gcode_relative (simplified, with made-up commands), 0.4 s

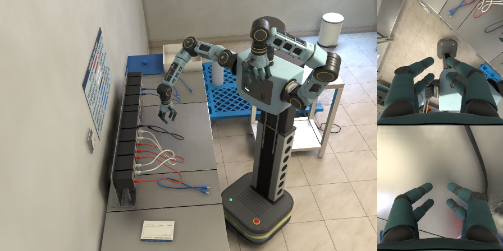R 344 -484 913, -1 0 -100, 99 -16 -1, 27, tips 18 -21 131, 19 21 131, -19 21 131, -19 -21 131. L 317 156 1500, 0 0 -100, 0 -100 0, 22, tips 19 19 131, 19 -19 131, -19 -19 131, -19 19 132. Base. Camera 1258 905 2325, -46 -59 -67, -76 65 -6

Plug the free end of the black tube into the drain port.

T1 G91 G1 X17.2 Y-1.4 Z1.0 A0.0 B-0.2 C2.3 S27.1
T2 G91 G1 X0.0 Y0.0 Z0.0 A0.0 B0.0 C0.0 S22.0
